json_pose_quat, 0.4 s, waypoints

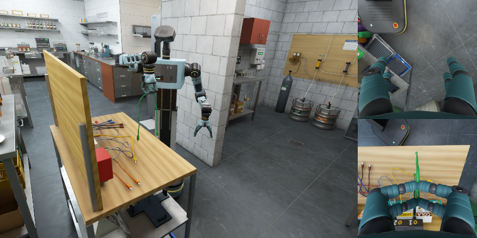R 539 -38 1206, 0 0 -100, 76 66 0, 0, tips 19 -6 109, 19 7 109, -19 7 109, -19 -6 108. L 272 340 834, 0 0 -100, 0 100 0, 112, tips 19 66 131, 19 -66 131, -19 -66 131, -19 66 131. Base. Camera 1660 188 1540, -92 -3 -39, -6 100 5
{"right": {"position": [0.539, -0.038, 1.206], "rotation": [0.000, -0.415, -0.910, -0.001], "gripper": 0.000, "thumb": [0.019, -0.006, 0.109], "index": [0.019, 0.007, 0.109], "middle": [-0.019, 0.007, 0.109], "ring": [-0.019, -0.006, 0.108]}, "left": {"position": [0.272, 0.340, 0.834], "rotation": [0.001, 0.000, -1.000, -0.001], "gripper": 0.112, "thumb": [0.019, 0.066, 0.131], "index": [0.019, -0.066, 0.131], "middle": [-0.019, -0.066, 0.131], "ring": [-0.019, 0.066, 0.131]}, "base": [0.000, 0.000, 0.000]}

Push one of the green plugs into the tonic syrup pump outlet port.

{"right": {"position": [0.538, -0.038, 1.206], "thumb": [0.019, 0.009, 0.095], "index": [0.019, -0.014, 0.086], "middle": [-0.019, -0.013, 0.087], "ring": [-0.019, 0.014, 0.087]}, "left": {"rotation": [-0.001, -0.003, -1.000, -0.003]}}
